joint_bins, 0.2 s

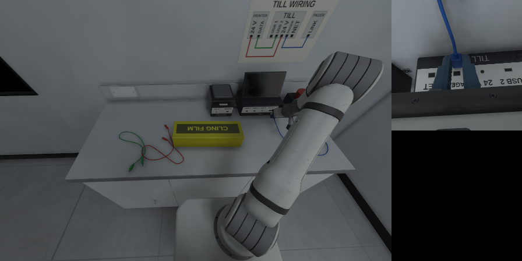R joints 38 40 100 62 24 -94, 620 -341 846, 56 1 -83, -2 100 0, 15. Torso joints 440. Base. Head -1 50. Camera 1 148 1467, 64 -2 -77, -3 -100 0

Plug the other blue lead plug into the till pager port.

127 129 127 126 128 132 18 128 128 128 128 128 128
